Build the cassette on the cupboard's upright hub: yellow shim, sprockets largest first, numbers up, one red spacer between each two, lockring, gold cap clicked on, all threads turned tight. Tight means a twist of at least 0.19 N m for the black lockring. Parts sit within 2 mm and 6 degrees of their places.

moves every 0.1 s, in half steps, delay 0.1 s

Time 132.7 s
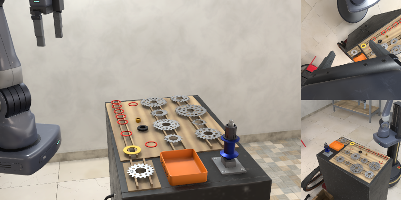C521 R426551513500600499518500598110e365521563

hold
R500494500
R500482500e500482500
R500466500e500464500
R500454498e502456500
R500450498e504458497
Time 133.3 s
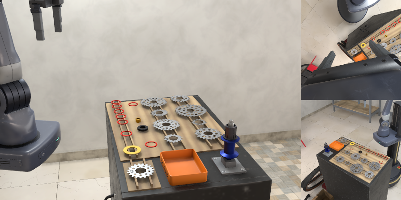C521 R426545513500600499518500598110e365515563

R500454500e502458498
R500458500e500460500
R500462500e500460500
R500470498e496460503
Re496474503
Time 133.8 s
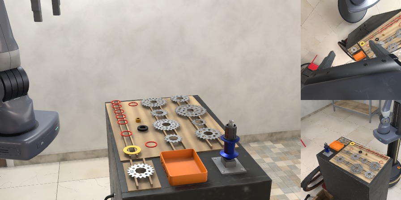C521 R426534513500600499518500598110e366506563

hold
R500500500
hold
hold
B501499500
B505494504
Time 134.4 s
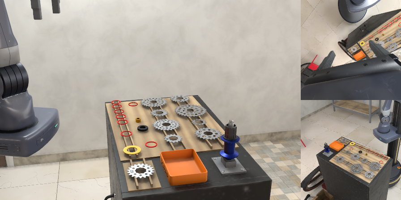C521 R426533513500600499518500598110e365503563

B513483510
B523471516
B531462521
B535457525
B536455527
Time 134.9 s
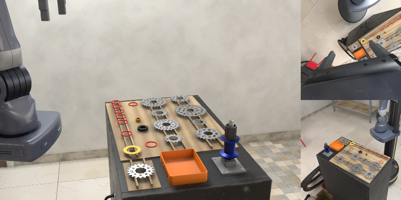C521 R437533502501600499513500599110e375503546

B535458525
B530463521
B523471517
B514482511
hold
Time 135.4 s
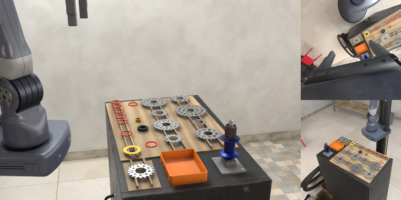C521 R455533486500600500504500600110e387503527

hold
hold
hold
hold
R505512503500504500463
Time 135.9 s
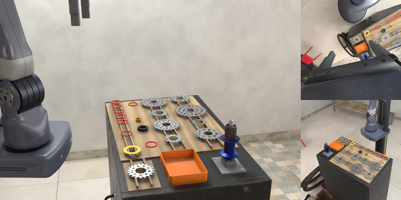C521 R455533486501600499504500600110e387503527

R508528513500512500500
R514554524500522500500
R518574531500530500500
R521586537500534500500
R525592538500536500500
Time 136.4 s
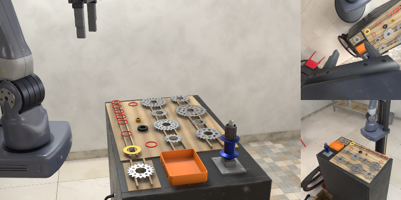C521 R459547492500600499523501597074e384503527

R525596540500538500500
R525598540500538500500
R525596540502538498500
R525594538502538498500
R523594541500538500500
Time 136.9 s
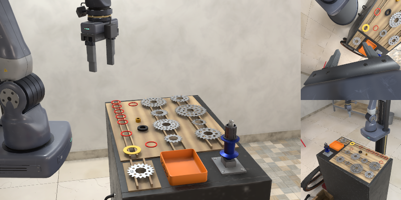C521 R465570501500600499552501586073e385503524

R523592541500536500500
R525596540500538500500
R525596538502538498500
R525594538502538498500
R525592538500538500500
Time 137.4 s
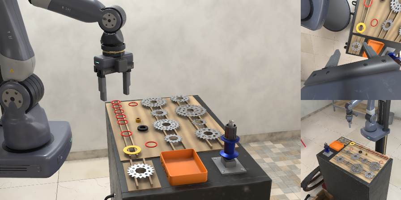C521 R473599513500600500580500559073e401502520

R525594538500538500500
R523594539500536498500
R523596537502534498500
R520596533502532500500
R514584522500522500500
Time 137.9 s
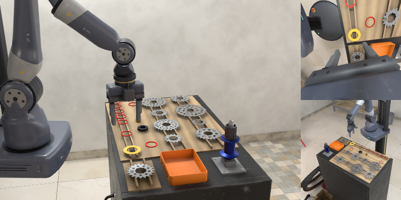C521 R479623523500600500595500532073e420505521

R506568511500512498500
R501544504
R500526500
R500514498
R500506498
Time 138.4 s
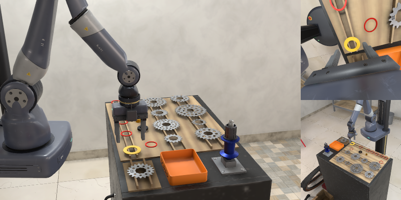C521 R481639526500600500598500521073e436510523

R500502498
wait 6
R498498500
hold
hold
R498500498
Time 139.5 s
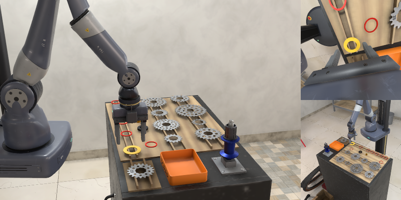C521 R481640526500600500598500521073e436511523

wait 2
R500506498500502500500
R501516496
R503526495
R505528495
R502526498
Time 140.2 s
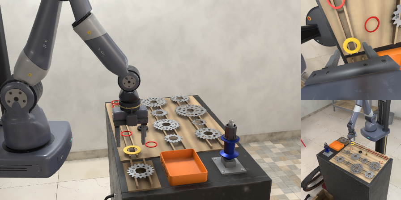C521 R482643526500600500598500520073e440512523

R500520498
hold
hold
hold
R498500500500500500476
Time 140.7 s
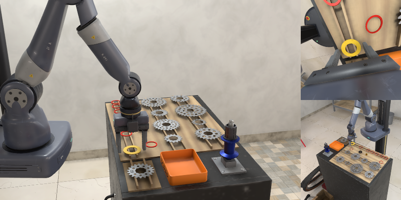C521 R482648525500600500598500520073e444514523

hold
hold
hold
hold
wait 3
R500484498
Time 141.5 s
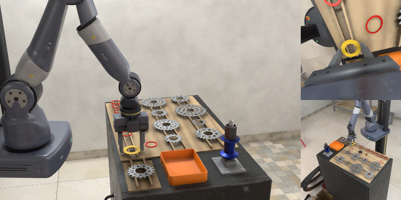C521 R482648525500600500598500520059e444514524

R504466497
R517444495
R535432492
R558436486
R580446480
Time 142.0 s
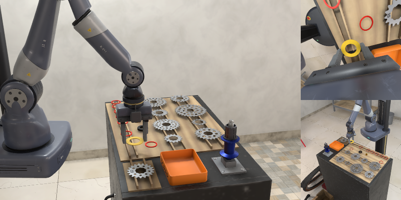C521 R488635524500600500598500521059e436510522

R591456476
R593458477502500500500
R593458477
R593458477
R593460477
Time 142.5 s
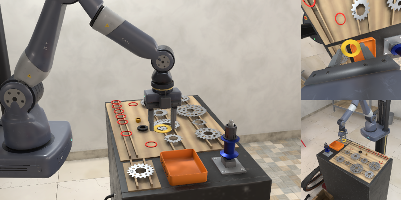C521 R513623518500600501598500520059e446516519

R593462477
R595466477
R597468475
R597472475
R595476477
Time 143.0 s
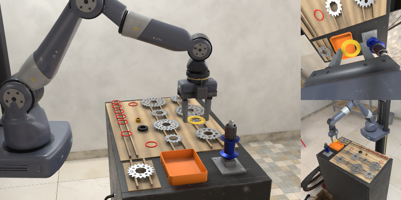C521 R536614512499600501598500520059e458525517

R578482482
R558486486
R543488488
R529492491
R515494495
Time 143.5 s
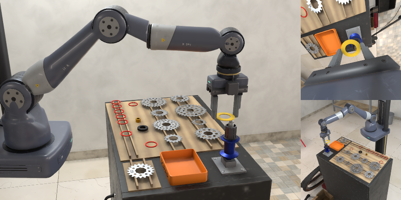C521 R556609507500600501598500520059e474543514

R509496496
hold
R502498498
hold
hold
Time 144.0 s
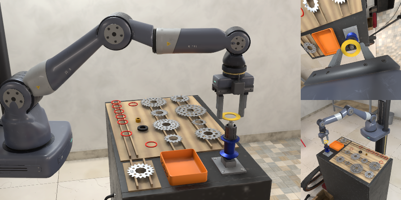C521 R559609506500600501598500520059e475545514

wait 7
R500510498
R501522496
R501528496
R499524496
R498514498
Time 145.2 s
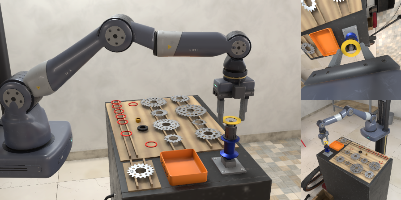C521 R559613506500600501598500520059e476547514

hold
hold
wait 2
R498500498
R498502498
R498506500
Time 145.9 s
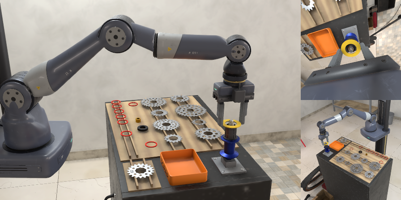C521 R559615505500600500598500520059e476547513

R498508500
R498510500
R498510498
R498510500
R498508500
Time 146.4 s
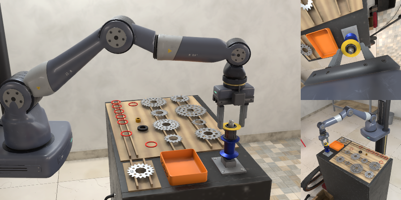C521 R559617505500600500598500520059e476548513

R498508500
R498510500
R498510500
R496510501
R496508501
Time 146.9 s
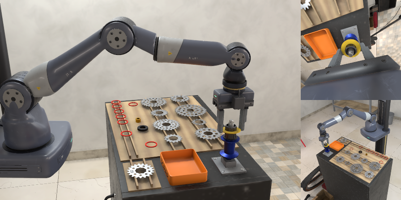C521 R560620505500600500598500520059e477548513

R498508500
R498510500
R498510500
R498510500
R496510501
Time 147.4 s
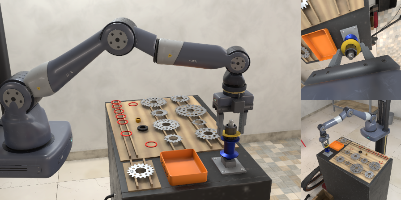C521 R560623505500600500598500520059e477549513

R496510501
R498506500
hold
hold
hold
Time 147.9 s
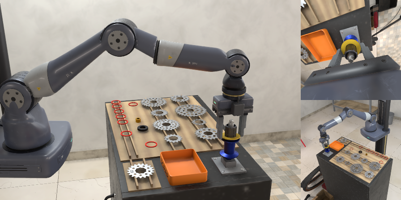C521 R559625505500600500598500520059e477549513

R498500500500500500514
hold
hold
hold
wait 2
R498482498
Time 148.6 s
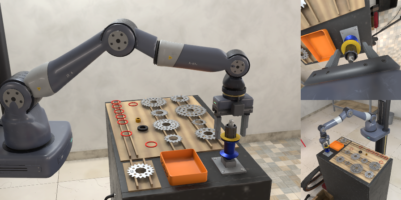C521 R560625506500600500598500520073e477549513

R498462498
R498438500
R497424505500500500496
R492434522502504500500
R485458543506506501500
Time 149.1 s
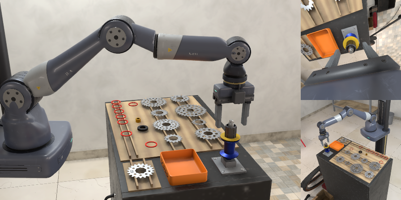C521 R559611506500600501598500520069e475545514

R476490571510510500500
R470512593514512500500
R467520601514514500500
R470522603514514500500
R468522605514514500500
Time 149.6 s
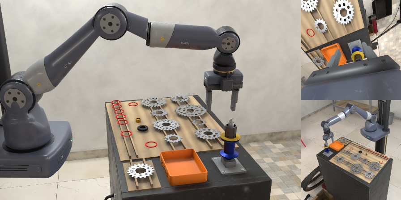C521 R553612529501599511600498509069e469537523

R466522604516514499500
R468520603516514497500
R467522601514514500500
R468522603514514500500
R468522603514514500500
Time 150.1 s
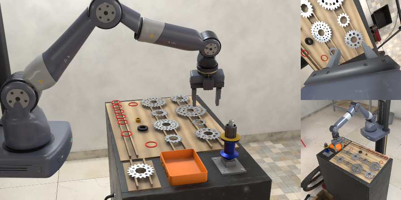C521 R546618555504597523600497497069e465532531

R468520603516514499500
R469520601516514499500
R470520603516514499500
R470520603514514498500
R467520599514514498500
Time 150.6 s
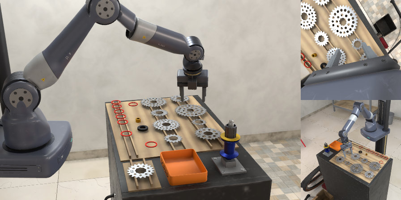C521 R538625586509593536598498482069e461532543

R467522601516514499500
R470526597514514500500
R471536588512512500500
R480542560510508498500
R489546532506504499500
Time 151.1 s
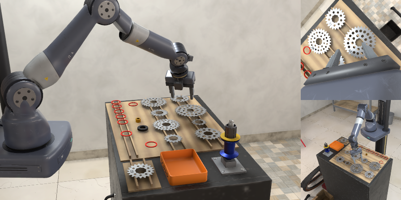C521 R530633613515588546595500470069e460536554

R494538511504502499500
R496522503
R498510498
R498506498
hold
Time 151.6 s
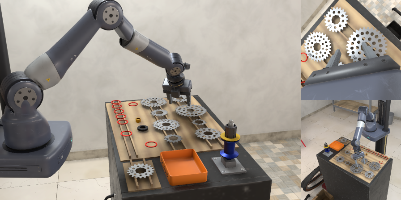C521 R530641616516587547595500469069e462539556

hold
hold
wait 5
R501502496
R505508495
R505514495
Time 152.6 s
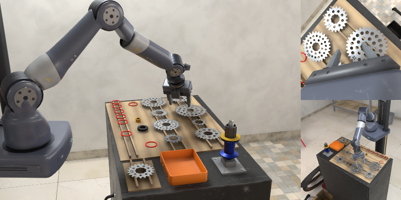C521 R530642615516587547595500469069e463540556

R503516495
R501514496
R500512498
hold
R498500498
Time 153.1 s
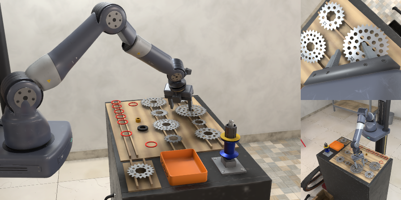C521 R531646615516587547595500469069e464542557

R498498498500500500472
hold
hold
hold
hold
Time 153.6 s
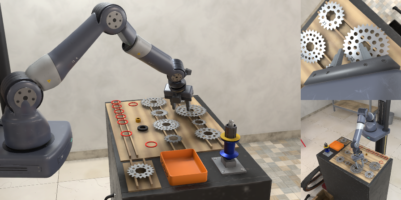C521 R531646615516587547595500469051e464542557

hold
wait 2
R498480498
R499460494
R504440477
R506428456
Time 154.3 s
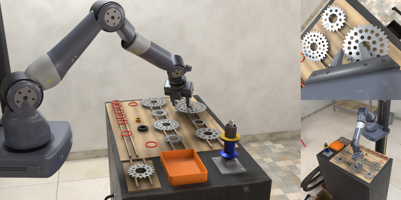C521 R531639613516587547595500469051e462538555

R512432429
R514448408500502500500
R519456399
R518458397
R518460397
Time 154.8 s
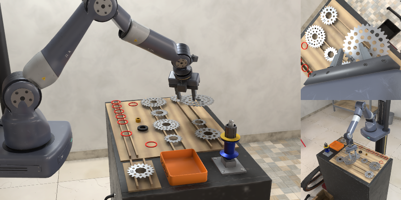C521 R535626592516587547595500468051e459530544

R516460398500502500500
R516458398
R518458397
R520460395
R518464395500502500500
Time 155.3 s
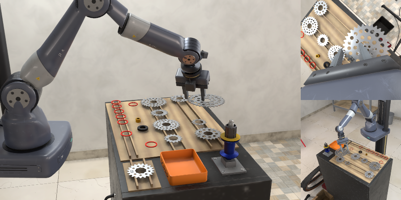C521 R540615562516587547594500467051e457524527

R516470396
R518474393
R518478393
R520480393
R518482395
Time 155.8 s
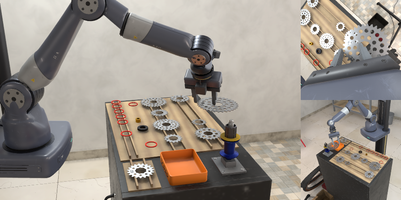C521 R545609536517587547594501466051e458525517

R518482397
R515486410
R511494427
R506508456
R502516479
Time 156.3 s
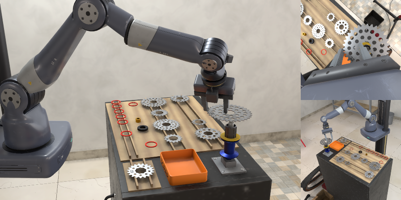C521 R549607511516587547594501466051e462530504

R499518494
R498512498
R498506500
R498502500
hold
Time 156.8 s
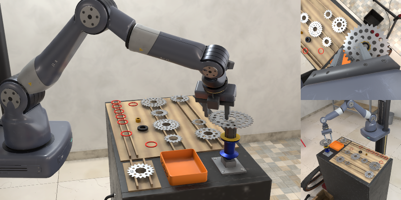C521 R549610510517587547594500466051e463532504

hold
R496498501
hold
R498498500
hold
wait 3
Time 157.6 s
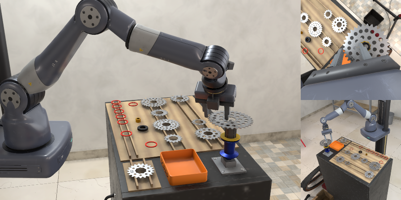C521 R549610511517587547594500466051e463532504

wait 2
R498502498
R498506498500502498500
R498510498
R498508498
R498508500
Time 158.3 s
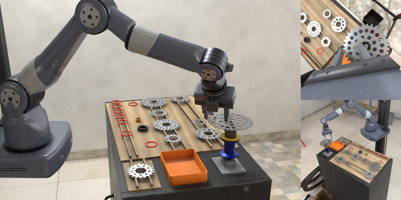C521 R549612511517587547594500465051e463532504

R498506500
R498504500
R498500498500500500510
R498498498500500500503
hold
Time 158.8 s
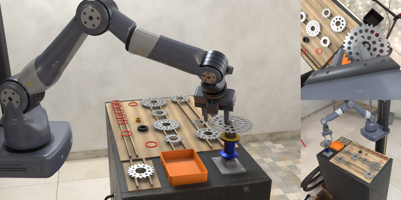C521 R549614511517587547594500465055e463532503

R500490500494500501500
R498480500489500504508
R500468500479500508500
R508464497471500509500
R523474490467500510500
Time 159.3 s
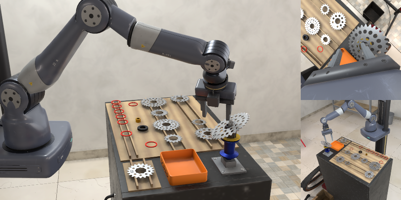C521 R550608510512593534594500465062e463531507

R529492483465500510500
R533504480465500510500
R531506482467500510500
R520516488475500508500
R509524494485500505500
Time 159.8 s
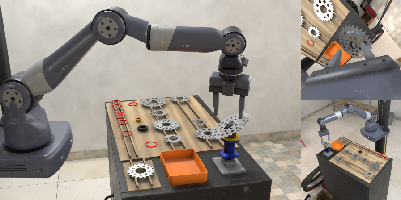C521 R558609506502600505594500465062e473543513

R501524496491500504500
R500520498
R498518500498500500500
R498514500
hold
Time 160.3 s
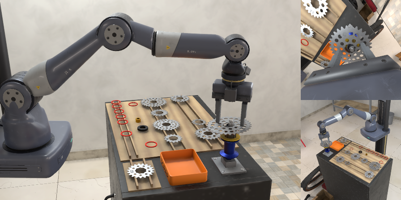C521 R559615506500600500594500465062e475545514

R498500498
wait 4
R500500498
R502500498500498500500
R504500499
R504502499
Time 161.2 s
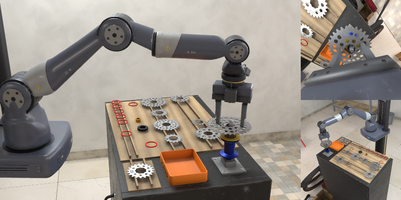C521 R559615506501600500594499466062e475546514

R504502499
R504502499500498500500
R504502499
hold
hold
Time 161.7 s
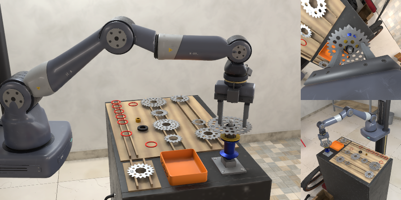C521 R561615505501600500594499467062e477548514

R498504498
R498508498
R498512498
R498516500
R498520500
R500500498500500500500
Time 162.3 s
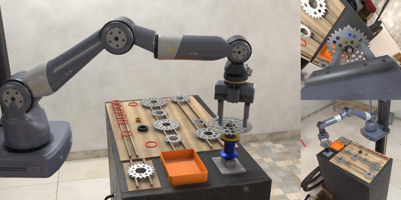C521 R561615505501600500594499467062e477548514

R498500500500500502500
R498500500
hold
hold
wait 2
R498500500
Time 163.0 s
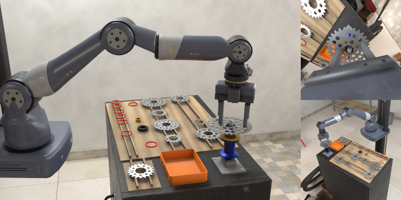C521 R561615505501600500594499467062e477548514

R500500500
R502500500
R504502499
R504502499
R504502499
hold
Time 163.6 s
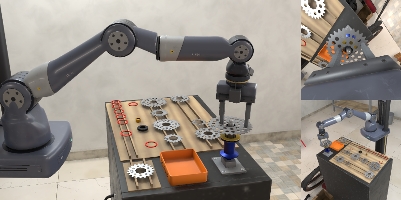C521 R562615505501600500594499467062e478550514

hold
R500504498
R500508498
R500512498
R498516498
R498522500
R500500498500500500500
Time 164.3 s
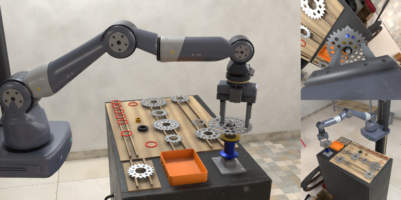C521 R562615505501600500594499467062e478550513

hold
hold
hold
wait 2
R496500501
R492496499
